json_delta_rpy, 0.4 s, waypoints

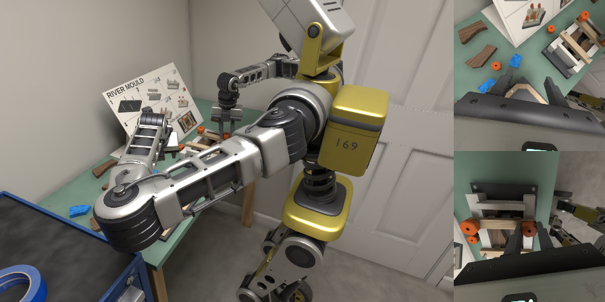R 359 -144 81, 0 0 -100, -94 -33 0, 30. L 427 157 135, 38 -45 -81, -77 -64 0, 65. Base. Camera -71 671 614, 39 -74 -55, -88 -48 2

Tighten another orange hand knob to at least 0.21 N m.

{"right": {"rotation": {"roll": 0.0, "pitch": 0.0, "yaw": -6.0}, "grip": 0.41}, "left": {"position": {"x": 0.2, "y": -0.2, "z": 0.0}}, "base": {"forward": 0.0, "left": -0.1, "turn_left": 0.0}}
